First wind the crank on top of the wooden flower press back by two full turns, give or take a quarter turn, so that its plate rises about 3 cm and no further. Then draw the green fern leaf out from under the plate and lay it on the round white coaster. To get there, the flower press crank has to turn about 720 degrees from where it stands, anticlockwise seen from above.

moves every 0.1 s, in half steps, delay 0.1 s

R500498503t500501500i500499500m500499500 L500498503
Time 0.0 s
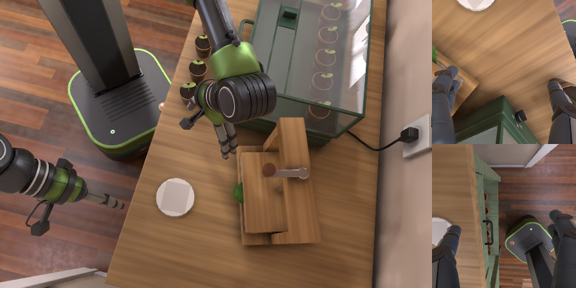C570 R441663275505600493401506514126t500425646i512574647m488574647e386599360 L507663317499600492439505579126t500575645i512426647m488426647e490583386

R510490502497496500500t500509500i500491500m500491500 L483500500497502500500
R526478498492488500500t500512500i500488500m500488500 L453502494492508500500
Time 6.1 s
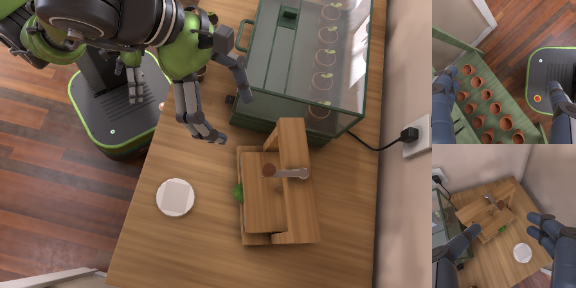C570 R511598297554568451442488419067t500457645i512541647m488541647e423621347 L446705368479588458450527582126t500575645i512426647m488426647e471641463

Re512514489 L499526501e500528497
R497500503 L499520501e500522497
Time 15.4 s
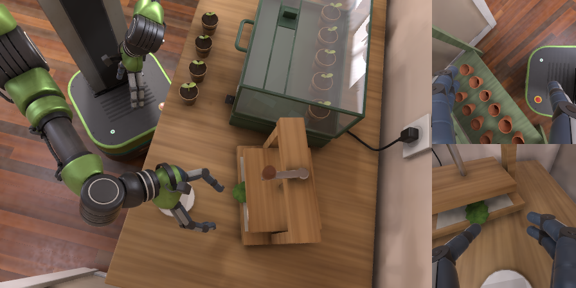C570 R509666273582550473471496404067t500457646i512541647m488541647e407634341 L446711368479588458450527582126t500575645i512426647m488426647e471648463

R556516504
R576522505
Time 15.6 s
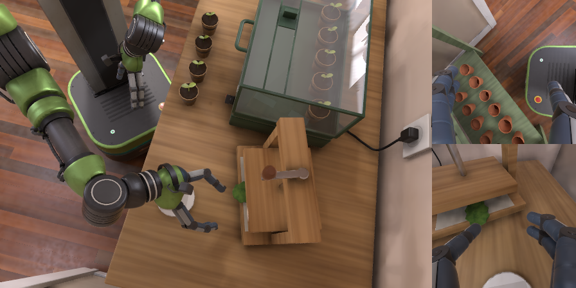C570 R512666273582550473471496404067t500457646i512541647m488541647e408633340 L446711368479588458450527582126t500575645i512426647m488426647e471648463

R576522505
R561520506
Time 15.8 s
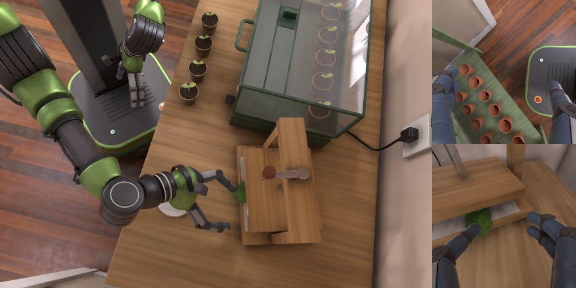C570 R517668273582550474472496404067t500457646i512541647m488541647e412629338 L446711368479588458450527582126t500575645i512426647m488426647e471648463

R541514505
R523510503
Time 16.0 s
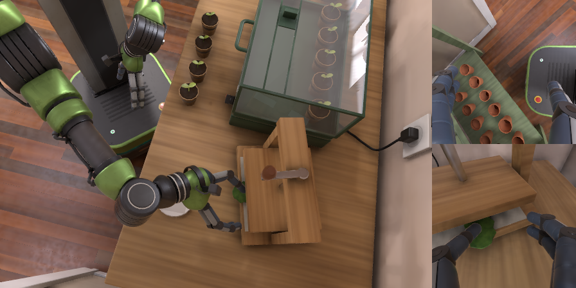C570 R524671273582550474472496404067t500457646i512541647m488541647e417625335 L446711368479588458450527582126t500575645i512426647m488426647e471648463

R511506503
hold
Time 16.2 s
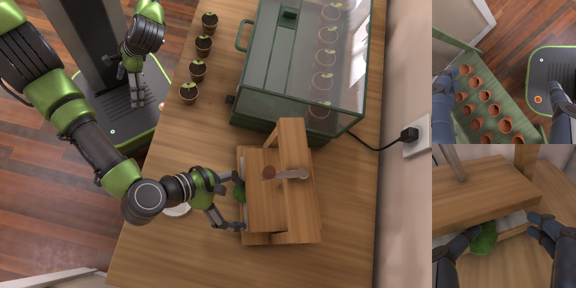C570 R526672273582550474472496404067t500457646i512541647m488541647e419623334 L446711368479588458450527582126t500575645i512426647m488426647e471648463

R501504501
hold
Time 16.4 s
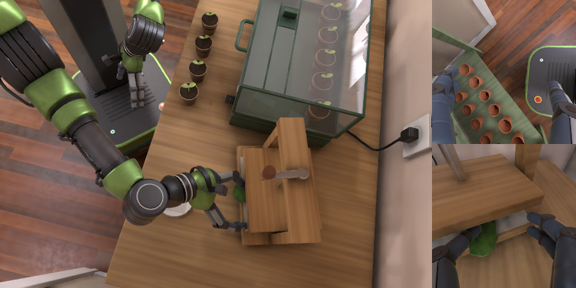C570 R527672273582550474472496404067t500457646i512541647m488541647e420622334 L446711368479588458450527582126t500575645i512426647m488426647e471648463

R497504503
R491502503
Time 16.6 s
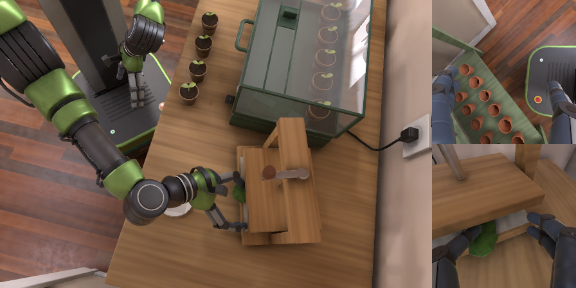C570 R527673273582550474472496404067t500457646i512541647m488541647e420622333 L446711368479588458450527582126t500575645i512426647m488426647e471648463

R483502502
R476500501
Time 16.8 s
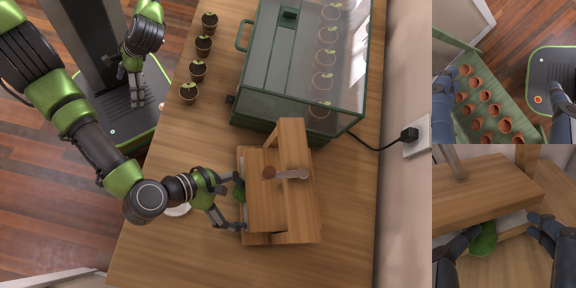C570 R526673273582550474472496404067t500457646i512541647m488541647e420622334 L446711368479588458450527582126t500575645i512426647m488426647e471648463

R473500501
R472500499
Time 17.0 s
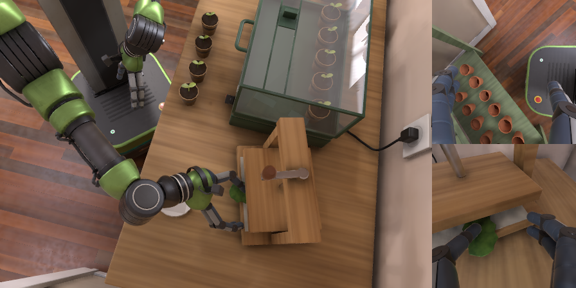C570 R524673273582550474472496404068t500457646i512541647m488541647e419623334 L446711368479588458450527582126t500575645i512426647m488426647e471648463

R475500499
hold
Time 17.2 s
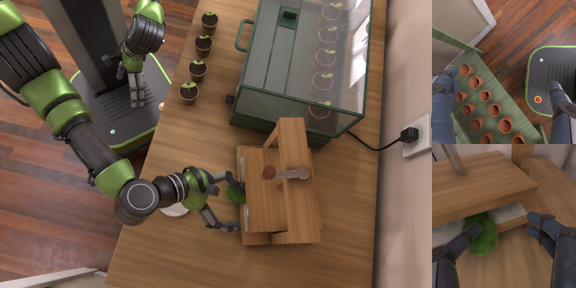C570 R522673273582550474472496404068t500457646i512541647m488541647e417625335 L446711368479588458450527582126t500575645i512426647m488426647e471648463

hold
R496492501
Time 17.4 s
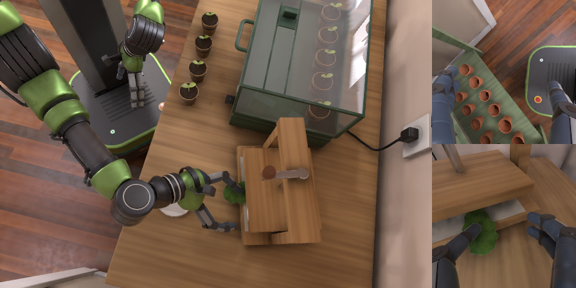C570 R521673273582550474472496404068t500457646i512541647m488541647e416626336 L446711368479588458450527582126t500575645i512426647m488426647e471648463

R494484503499498501500
R494482511497488506500
